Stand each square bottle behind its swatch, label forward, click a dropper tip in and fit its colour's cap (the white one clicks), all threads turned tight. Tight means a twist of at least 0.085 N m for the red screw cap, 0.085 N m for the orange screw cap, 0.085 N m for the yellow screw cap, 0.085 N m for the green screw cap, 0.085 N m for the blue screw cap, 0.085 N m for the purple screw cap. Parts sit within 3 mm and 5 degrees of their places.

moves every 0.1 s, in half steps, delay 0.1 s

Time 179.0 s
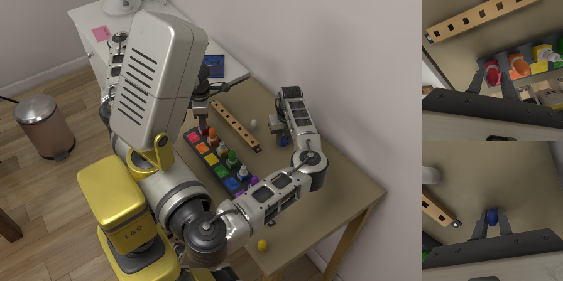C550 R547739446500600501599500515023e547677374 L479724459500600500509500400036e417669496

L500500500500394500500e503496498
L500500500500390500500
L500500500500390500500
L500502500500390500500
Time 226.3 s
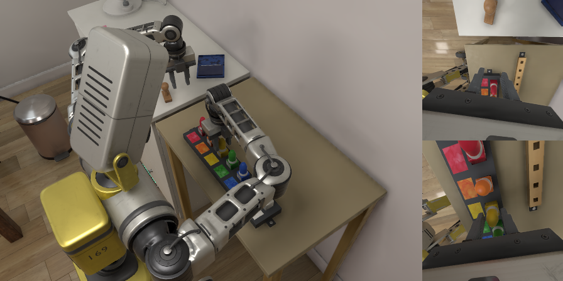C550 R495725434500600500580500560036e524675368 L461701484500600500594500534037e391663482

R500500500500448500500
R500500500500478500500
hold
R500500500500502500500
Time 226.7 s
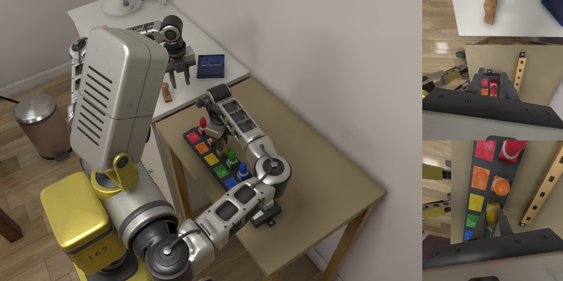C550 R495725434500600500548500588023e524674368 L461701484500600500594500534037e391663482

R500500500500526500500
R500500500500556500500
R500500500500584500500e498512501
R500500500500604500500
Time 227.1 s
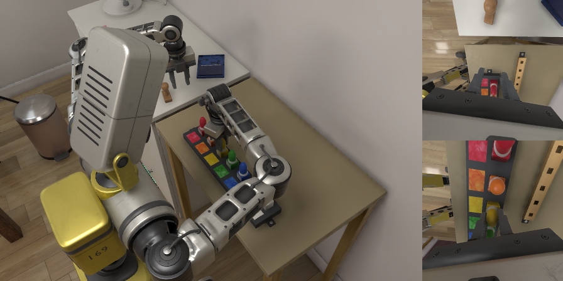C550 R495725434500600500564500576023e524674368 L461701484500600500594500534037e391663482

R500500500500614500500
R500500500500616500500
R500500500500616500500
R501500502500616500500
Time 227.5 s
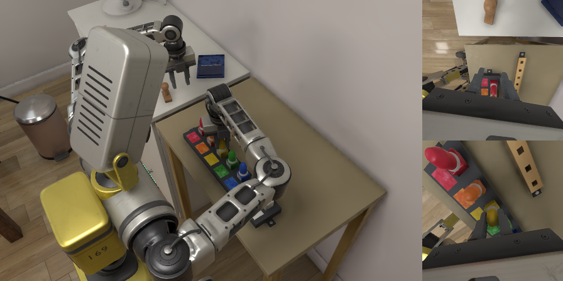C550 R495725434500600500600500506023e524676368 L461701484500600500594500534037e391663482

R501500502502616499500
R501500502502616499500
R501500502500616500500
R500502500500616500500
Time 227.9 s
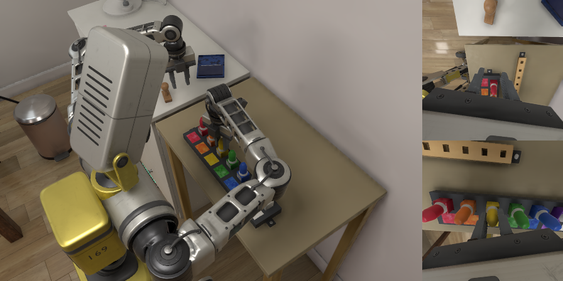C550 R495725434500600500570500428023e524677368 L461701484500600500594500534037e391663482

R500502500499616498500
R502500499499614498500
R503500501500614500500
R503500501502616499500
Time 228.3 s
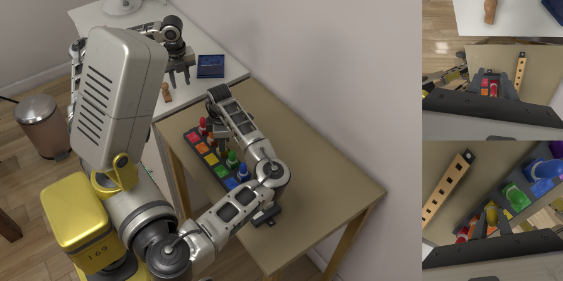C550 R495725434500600500492499400023e524678368 L461701484500600500594500534037e391663482

R503500501501604497500
R500500500500586500500
R498502501500554500500e497514502
R501502502500524500500
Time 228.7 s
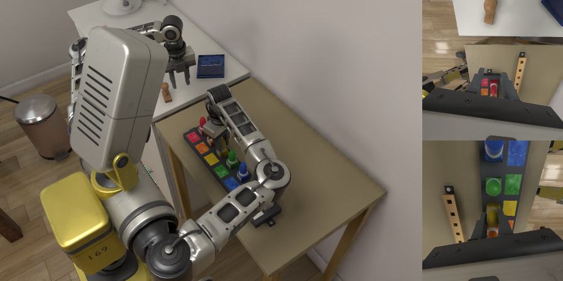C550 R495725434500600500427500432023e524678368 L461701484500600500594500534037e391663482

hold
hold
R501502502500496500500
R501500502500490500514
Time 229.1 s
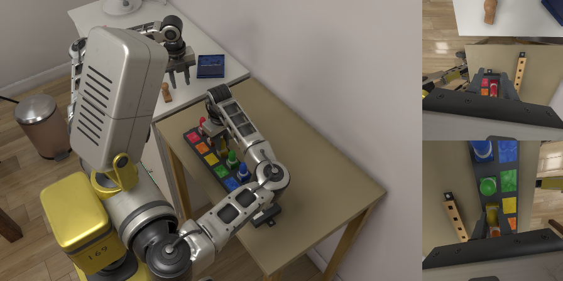C550 R495725434500600500421500438023e523680368 L461701484500600500594500534037e391663482

R501500502502492499500
hold
hold
R499498498500498500500
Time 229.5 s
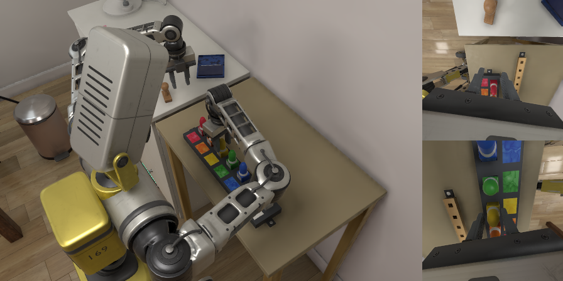C550 R495725434500600500424500435037e524680368 L461701484500600500594500534037e391663482

R499484498500490500500
R501464497500478500500
R508436486500454500500e510456494
R519412470500432500500e522426478
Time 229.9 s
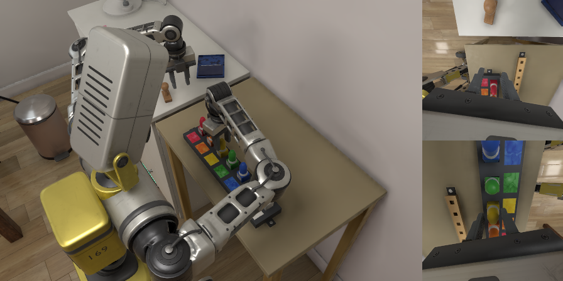C550 R495722434500600500430500429037e524678368 L461701484500600500594500534037e391663482

R539404441500414500500e540408446
R557410416498406501500e550414416
R567438399498402501500e553440395
R570468392498404501500e551470387
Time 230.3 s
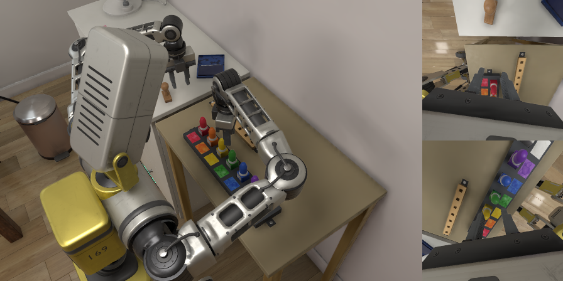C550 R503702422500600500482501402037e531661357 L461701484500600500594500534037e391663482

R564490398498410501500
R557498412500418500500e530504407
R541502440499442498500e515492432
R523500468497468499500e507492461
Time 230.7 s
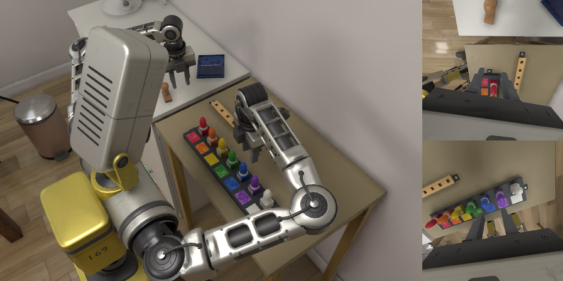C550 R516698401500600501547501412037e540658334 L461701484500600500594500534037e391663482

R509502488498486501500e502498485
R502502496
hold
hold
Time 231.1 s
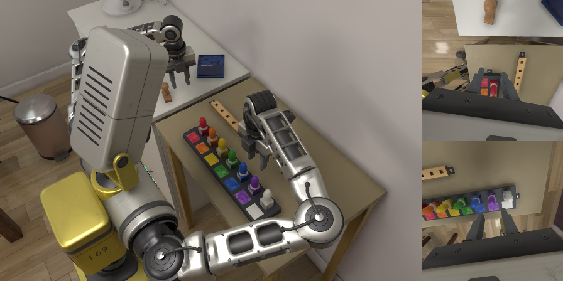C550 R519698396500600500560500420037e541657329 L461701484500600500594500534037e391663482

hold
hold
hold
hold
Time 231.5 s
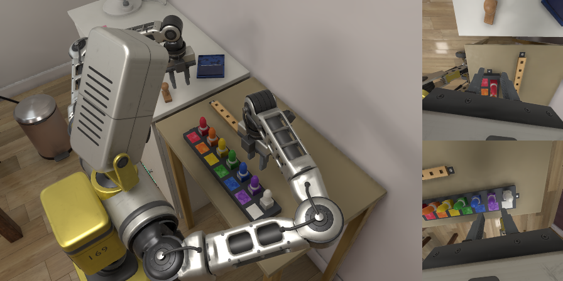C550 R519698396500600500560500420037e541656329 L461701484500600500594500534037e392663482

hold
hold
hold
hold
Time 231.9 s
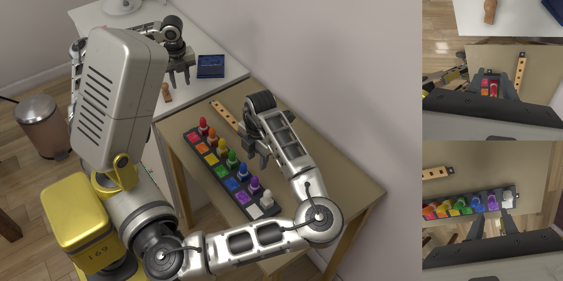C550 R519698396500600500560500420037e541656329 L461701484500600500594500534037e392663482

done
